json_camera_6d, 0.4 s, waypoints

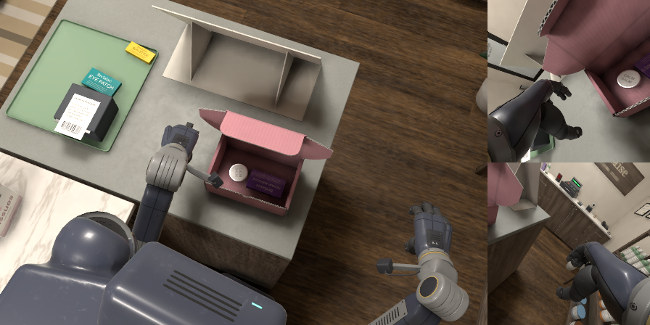R 379 150 1079, 5 10 99, 22 -97 9, 60, tips 15 9 124, 21 84 125, 4 84 125, -12 85 122, -27 87 109. L -147 -23 1171, -20 27 94, -29 90 -32, 70, tips 15 -5 125, 24 -89 125, 6 -89 125, -10 -40 66, -22 -39 59. Base. Camera 2096, 0 -34 -94
{"right": {"position": [0.379, 0.150, 1.079], "rotation": [-0.973, -0.217, 0.072, 0.223, -0.971, 0.090], "gripper": 0.060, "thumb": [0.015, 0.009, 0.124], "index": [0.021, 0.084, 0.125], "middle": [0.004, 0.084, 0.125], "ring": [-0.012, 0.085, 0.122], "little": [-0.027, 0.087, 0.109]}, "left": {"position": [-0.147, -0.023, 1.171], "rotation": [0.936, 0.337, 0.104, -0.288, 0.902, -0.322], "gripper": 0.070, "thumb": [0.015, -0.005, 0.125], "index": [0.024, -0.089, 0.125], "middle": [0.006, -0.089, 0.125], "ring": [-0.010, -0.040, 0.066], "little": [-0.022, -0.039, 0.059]}, "base": [0.000, 0.000, 0.000]}

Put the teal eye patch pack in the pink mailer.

{"right": {"position": [0.379, 0.149, 1.079], "rotation": [-0.973, -0.217, 0.074, 0.223, -0.971, 0.091], "gripper": 0.060, "thumb": [0.015, 0.010, 0.124], "index": [0.021, 0.084, 0.125], "middle": [0.004, 0.085, 0.125], "ring": [-0.012, 0.085, 0.122], "little": [-0.027, 0.087, 0.109]}, "left": {"position": [-0.230, -0.101, 1.198], "rotation": [0.967, -0.062, 0.245, 0.144, 0.933, -0.330], "gripper": 0.096, "thumb": [0.015, 0.012, 0.123], "index": [0.024, -0.106, 0.124], "middle": [0.006, -0.106, 0.126], "ring": [-0.010, -0.040, 0.066], "little": [-0.021, -0.039, 0.059]}, "base": [0.000, 0.000, 0.000]}
